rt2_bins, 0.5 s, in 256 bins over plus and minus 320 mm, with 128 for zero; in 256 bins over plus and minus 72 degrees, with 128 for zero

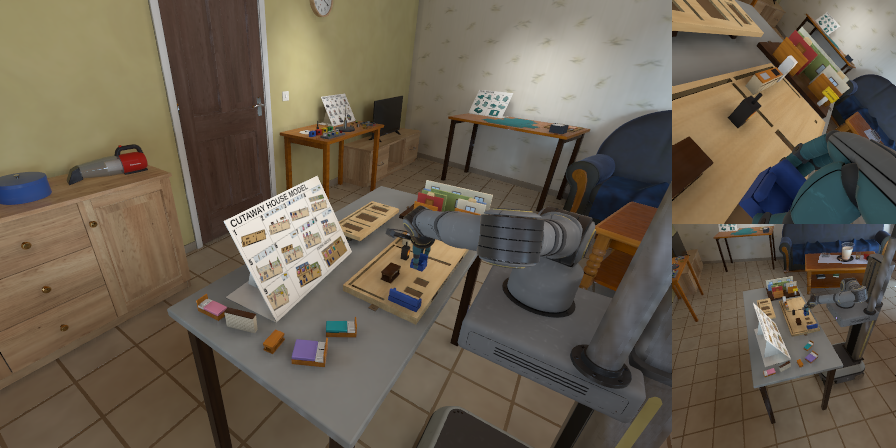R 367 -59 77, 2 -1 -100, 2 -100 1, 29, tips 14 18 104, 20 59 105, 5 59 105. Base. Camera 89 784 637, 51 -73 -46, -81 -58 2

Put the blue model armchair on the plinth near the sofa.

0 126 127 118 128 128 127 211 128 128 128 128 128 128 128 128 128 128 128 128
